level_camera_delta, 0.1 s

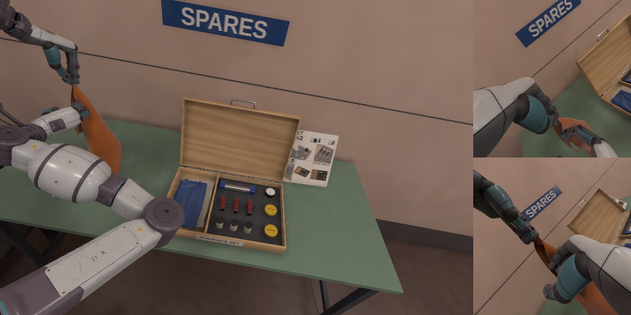R -549 488 705, -46 26 85, 88 -1 47, 37, tips 21 29 153, 30 87 154, 6 87 154. L -508 381 728, -1 100 0, -36 0 -93, 0, tips 21 -54 152, 31 -66 156, 7 -52 149. Base. Camera 928, 9 67 74, 99 -13 0

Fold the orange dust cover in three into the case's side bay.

Rt500500499i500500500m500500501 L500500500500500500501t506466482i496532485m500503498 B500500500
